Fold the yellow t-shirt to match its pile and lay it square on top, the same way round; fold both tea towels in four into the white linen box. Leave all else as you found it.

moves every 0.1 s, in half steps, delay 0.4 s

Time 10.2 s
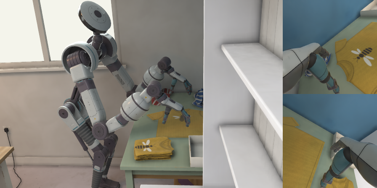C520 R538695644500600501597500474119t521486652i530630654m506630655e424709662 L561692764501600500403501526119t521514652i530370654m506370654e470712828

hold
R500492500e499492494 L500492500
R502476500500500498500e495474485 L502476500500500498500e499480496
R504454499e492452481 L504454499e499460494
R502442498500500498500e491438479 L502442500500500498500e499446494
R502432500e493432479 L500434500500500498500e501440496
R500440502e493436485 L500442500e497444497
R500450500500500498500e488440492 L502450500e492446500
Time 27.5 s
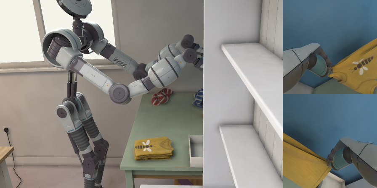C520 R604639647522597497597478488000t521549653i530560654m507562654e463638637 L616639742522597497403523513000t519455654i526436655m506438654e491653789

R514492497 L514492499
L504498499
hold
R498500500500500498500
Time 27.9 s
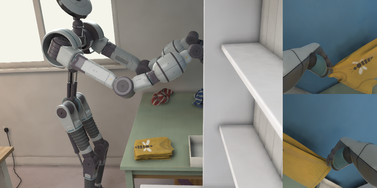C520 R612634646525597497596475488000t521549653i530560654m507562654e468631639 L624634740525597497404525513000t519455654i526436655m506438654e496647786

R500500500
hold
hold
hold
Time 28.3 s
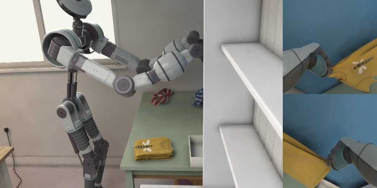C520 R612633646526597496596474488000t521549653i530560654m507562654e468631639 L625634740525597497404526513000t519455654i526436655m506438654e496647786

hold
hold
hold
hold
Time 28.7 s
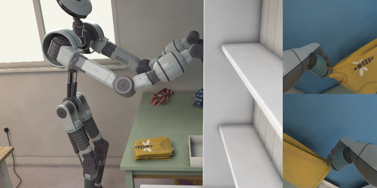C520 R613634646526597496596474488000t521549653i530560654m507562654e468631639 L625634740525597497404526513000t519455654i526436655m506438654e496647786

hold
hold
hold
hold
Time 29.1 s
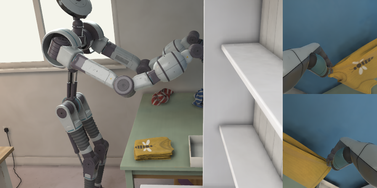C520 R613634646526597496596474488000t521549653i530560654m507562654e468631639 L625634740525597497404526513000t519455654i526436655m506438654e496647786

hold
hold
hold
hold
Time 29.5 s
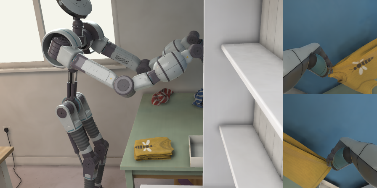C520 R613634646526597496596474488000t521549653i530560654m507562654e468631639 L625634740525597497404526513000t519455654i526436655m506438654e496647786

hold
hold
hold
hold
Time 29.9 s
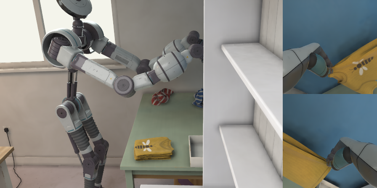C520 R613634646526597496596474488000t521549653i530560654m507562654e468631639 L625634740525597497404526513000t519455654i526436655m506438654e496647786

R484506502 L482506504
R466514504 L464514506500500498500
R450524505502500498500 L451524509
R444526506 L444524508499498496500
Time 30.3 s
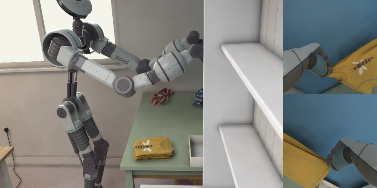C520 R613634646526597496596474488000t521549653i530560654m507562654e468631639 L625634740525597497404526513000t519455654i526436655m506438654e496647786

R440530507 L441528509
R440534507500500498500 L439534510502500498500
R441536509 L441536509502500498500
R441538509500500498500 L442538507500500498500
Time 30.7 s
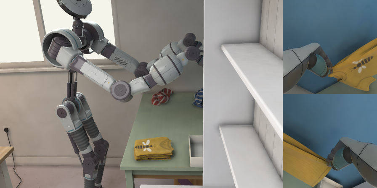C520 R604638647527596497595472488000t521549653i530560654m507562654e461640635 L616638742527596496405528512000t519455654i526436655m506438654e489656789

R442540507500498498500 L442538507500500498500
R442542507500498498500 L443540509500500498500
R442542507501500496500 L442540507500500498500
R443542509e441540485 L444542506500500498500e445538527
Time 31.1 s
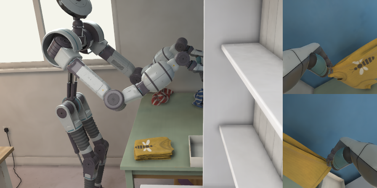C520 R591645649529595496595470488000t521549653i530560654m507562654e450651632 L603645744530595496405530512000t519455654i526436655m506438654e479667794

R444542506500500498500 L446542506501500496500
R446540506500500498500 L446542508
R446548506500500498500 L446546506500500498500
R446546506499500496500 L446546506499500496500
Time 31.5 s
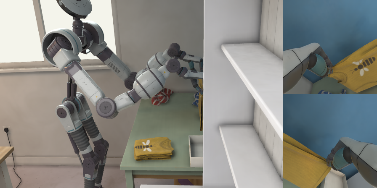C520 R579654650532595496594468488000t521549653i530560654m507562654e437661629 L591654745532595496406532511000t519455654i526436655m506438654e467676799

R446544506 L448544506
R446546506499500496500 L448546508499500496500
R448546506 L448546508499500496500
R450550507501500496500 L448550508
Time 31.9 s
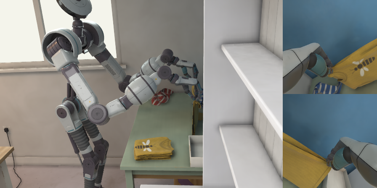C520 R568663652535594496593465488000t521549653i530560654m507562654e424669627 L580663746535594495407535512000t519455654i526436655m506438654e454683803

R452546507 L450546507501500496500
R450548507499500496500 L450548507501500496500
R450548505499500496500 L450548507499500496500
R450550505499500496500 L452550507499500496500
